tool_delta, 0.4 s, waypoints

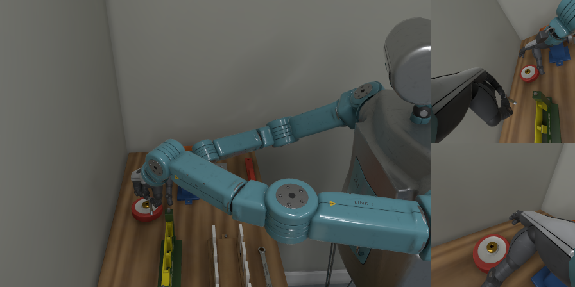R -200 802 956, -45 77 -44, -70 0 71, 96, tips 14 -35 109, 21 130 107, 4 127 110. L -170 669 761, 0 100 0, 73 0 -68, 2, tips 18 -34 106, 18 -58 107, 7 -45 63. Base. Camera 1745, 0 54 84, 100 0 0

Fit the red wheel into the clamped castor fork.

R496499516t501512509i500487510m500492508 L500500500500500500498t501496498i501506497m500500500 B500500500
